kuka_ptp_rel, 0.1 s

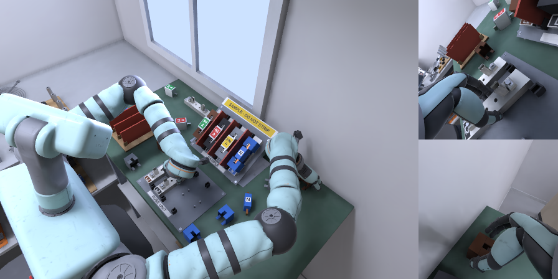R joints 106 51 -96 70 -143 97 -64, 714 -284 46, 44 9 -90, 1 -100 -10, 52, tips 13 7 105, 18 71 105, 3 71 105. L joints 114 28 -89 107 -124 133 -38, 391 28 23, -2 -8 -100, 0 -100 8, 26, tips 12 -19 104, 18 -58 105, 4 -59 106. Torso joints 156. Base. Camera 144 -422 803, 44 49 -76, 74 -67 0

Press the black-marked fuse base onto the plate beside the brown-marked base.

R: PTP_REL {A1 -0.08, A2 0.01, A3 -0.01, A4 0.14, A5 -0.06, A6 -0.01, A7 0.16}
R: GRIP(48.2)
R: SET_thumb({thumb_x -0.1, thumb_y 3.4, thumb_z 0.0})
R: SET_index({index_x 0.1, index_y -2.8, index_z 0.0})
R: SET_middle({middle_x -0.1, middle_y -3.2, middle_z 0.0})
L: GRIP(11.5)
L: SET_thumb({thumb_x 0.0, thumb_y 6.1, thumb_z 3.1})
L: SET_index({index_x -0.4, index_y -4.7, index_z 2.0})
L: SET_middle({middle_x -0.2, middle_y -2.5, middle_z 0.4})
